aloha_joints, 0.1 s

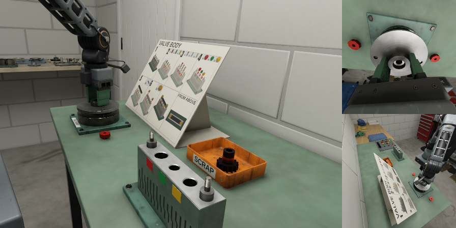R joints -29 25 101 -1 53 -159, 460 224 79, 0 -1 -100, 16 -99 1, 47. Torso joints 467. Camera 154 -492 297, 62 72 -33, 77 -64 4
[-0.515, 0.442, 1.767, -0.011, 0.933, -2.783, 0.50, 0.467]

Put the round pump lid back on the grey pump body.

[-0.515, 0.449, 1.770, -0.011, 0.922, -2.782, 0.36, 0.467]
